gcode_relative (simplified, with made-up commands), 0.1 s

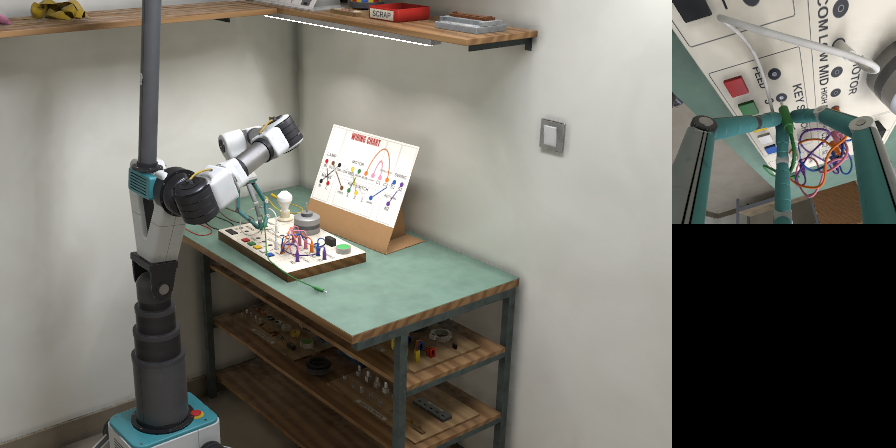R 453 107 910, 6 -47 -88, 66 -64 39, 6, tips 0 -9 198, 12 7 199, -5 1 198. Base. Camera -1061 -2291 1935, 57 75 -34, 79 -61 0

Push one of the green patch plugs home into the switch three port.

G91 G1 X0.0 Y-1.6 Z-2.2 A0.0 B0.0 C0.0 S0.0
